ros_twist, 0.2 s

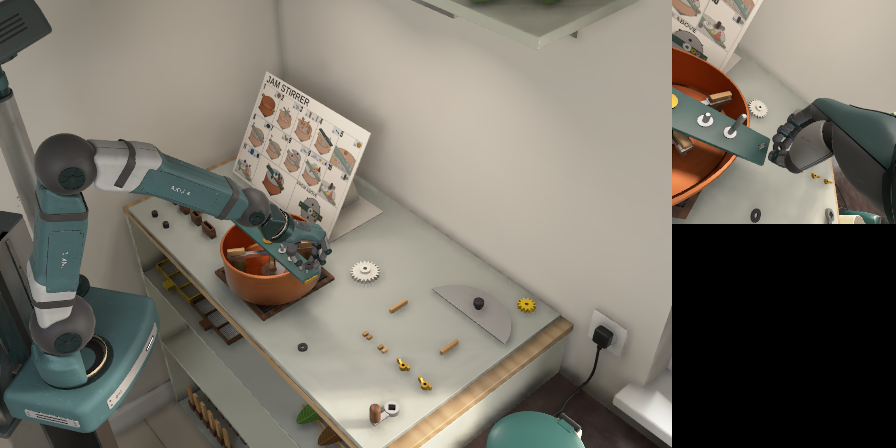R 427 341 167, 0 0 -100, 76 66 1, 11, tips 16 32 124, 24 57 125, 5 60 125. Base. Camera 836 -791 1270, -22 74 -64, 96 26 -4

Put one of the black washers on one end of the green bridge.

twist: {linear: {x: -0.048, y: 0.049, z: -0.027}, angular: {x: -0.05, y: -0.05, z: 0.21}}
gripper: {position: 0.000}
thumb: {thumb_x: -0.007, thumb_y: 0.004, thumb_z: 0.002}
index: {index_x: 0.000, index_y: 0.000, index_z: 0.000}
middle: {middle_x: 0.000, middle_y: 0.000, middle_z: 0.000}
cmd_vel: {linear: {x: 0.000, y: 0.000}, angular: {z: 0.00}}
